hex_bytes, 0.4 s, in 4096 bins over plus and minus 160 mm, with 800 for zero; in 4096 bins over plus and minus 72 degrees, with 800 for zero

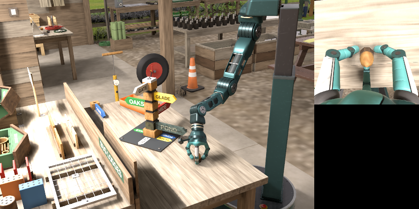R 160 875 1411, 0 100 0, 16 0 99, 44, tips 0 -30 152, 26 15 152, -27 16 152. Base. Camera 892, -2 38 93, 100 5 0

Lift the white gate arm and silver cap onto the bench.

8017FF767800800800AAA80080080080080080080E7ED800800800800
